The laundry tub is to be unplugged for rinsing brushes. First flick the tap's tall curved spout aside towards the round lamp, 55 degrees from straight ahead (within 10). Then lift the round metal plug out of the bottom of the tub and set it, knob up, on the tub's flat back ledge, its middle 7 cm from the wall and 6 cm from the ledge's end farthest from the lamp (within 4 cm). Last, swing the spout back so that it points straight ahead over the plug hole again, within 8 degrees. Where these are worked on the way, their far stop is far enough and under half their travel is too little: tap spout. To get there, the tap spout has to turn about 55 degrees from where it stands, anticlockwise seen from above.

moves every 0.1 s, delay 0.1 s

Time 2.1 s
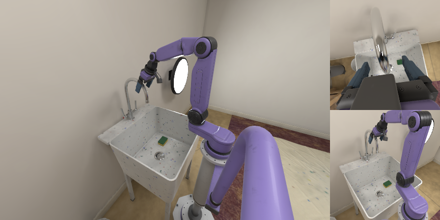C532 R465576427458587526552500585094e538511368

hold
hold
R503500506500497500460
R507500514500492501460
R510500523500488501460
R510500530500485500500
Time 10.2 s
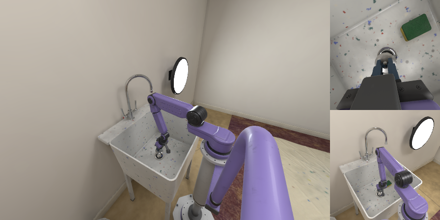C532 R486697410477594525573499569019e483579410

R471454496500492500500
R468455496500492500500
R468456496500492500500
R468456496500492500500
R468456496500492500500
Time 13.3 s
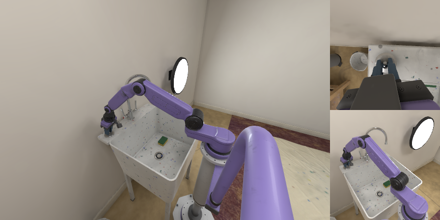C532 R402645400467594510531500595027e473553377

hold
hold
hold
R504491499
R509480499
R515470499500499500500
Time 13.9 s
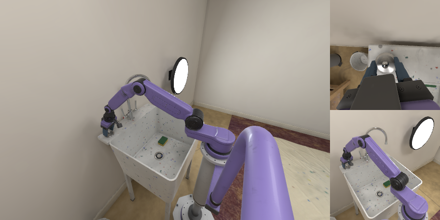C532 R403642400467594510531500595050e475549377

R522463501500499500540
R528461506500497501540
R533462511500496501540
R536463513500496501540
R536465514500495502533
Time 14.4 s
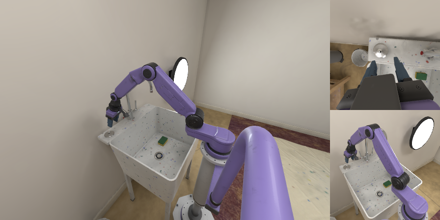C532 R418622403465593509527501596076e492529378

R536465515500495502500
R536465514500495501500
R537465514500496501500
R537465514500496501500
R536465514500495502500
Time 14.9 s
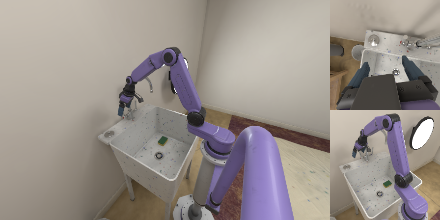C532 R438602411461592506518501598094e515517379

R536465515500495502500
R536465515500496501500
R536465515500496501500
R536466515500495502500
R536466517500495502500
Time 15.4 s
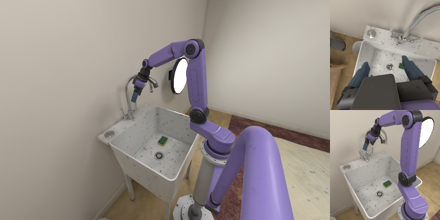C532 R458583419457590503509501600094e535512376

R536469522501495502500
R535474527501495502500
R532480534500495502500
R529486540500495502500
R525493544500495502500
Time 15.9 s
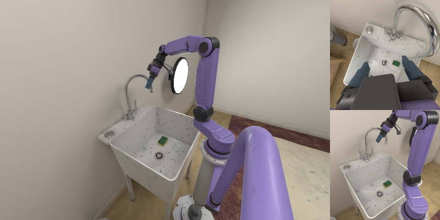C532 R478568433453588499499500600094e545512382

R521499547500496502500
R512504547500495502500
R501507544501495502500
R486511535501497501500
R474513524
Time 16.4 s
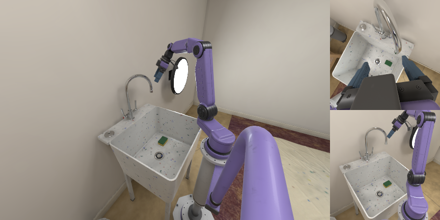C532 R484569458450587495490500599094e541518402

R467514513
R466513506
R471510503
R479507502
R490503501
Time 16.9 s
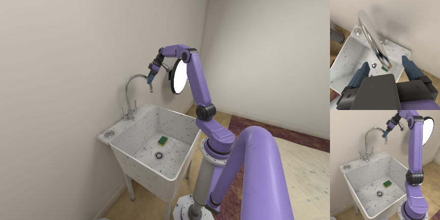C532 R468576464451587495489500599094e531525409

hold
R500500500
hold
R500500499500501500460
R502500495500503500460
R504500489500506500460
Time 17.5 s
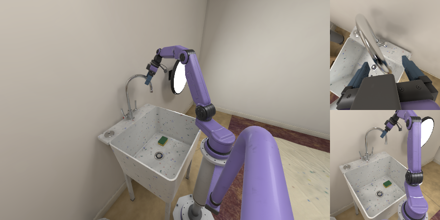C532 R467576464450587495490500599094e530525409

R506500481500510500460
R507500475500512500485
R506500470499514500500
R504500468499516500500
R500500466500516500500
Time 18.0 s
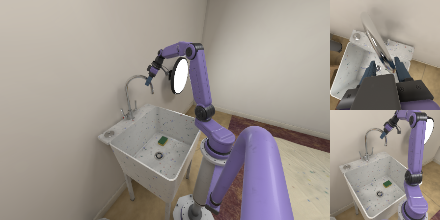C532 R470576451450587506513500599039e537515391

R498500467500516500500
R495500467500516500500
R492500468500516500500
R490500471499515500500
R490500476499513500500
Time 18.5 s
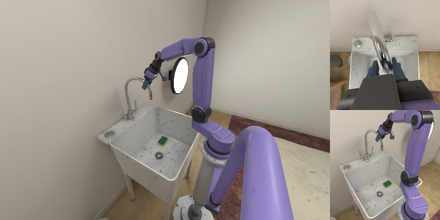C532 R467576433454586522543500590039e539511373

R492500483500509500500
R494500489500506500500
R497500494
R499500498499501500500
hold
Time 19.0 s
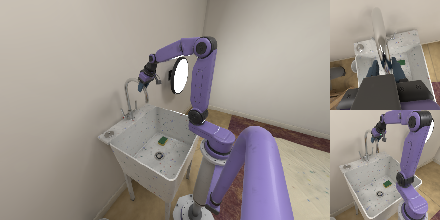C532 R464576426458586527554500584039e538511368

R499500500500500500500
hold
R501499500500500500540
R506494497500500500540
R513488492500500500540
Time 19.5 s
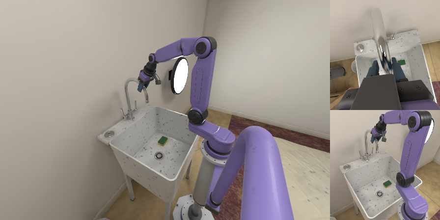C532 R464576426458587527554500584039e539511367

R521480488500500500540
R526474485500500500520
R528473484
R526475485
R520481488
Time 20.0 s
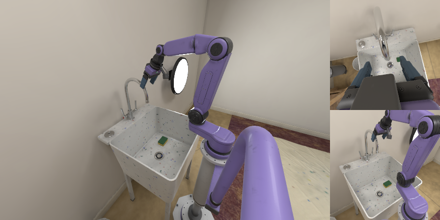C532 R477563418457586527554500584094e552512356

R514487492
R507494496
hold
hold
hold
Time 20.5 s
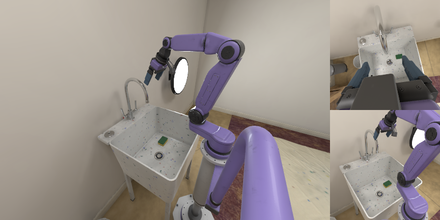C532 R482558415458586527554500584094e555513354

hold
hold
hold
hold
hold
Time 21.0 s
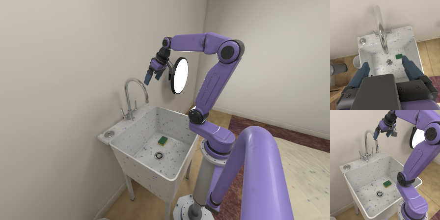C532 R482559415458586527554500584094e555513354

hold
hold
hold
hold
hold
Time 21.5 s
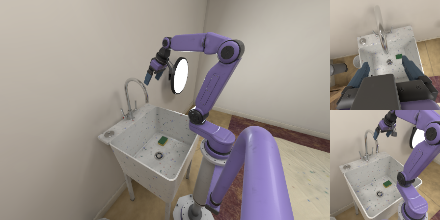C532 R482559415458586527554500584094e555513354

done
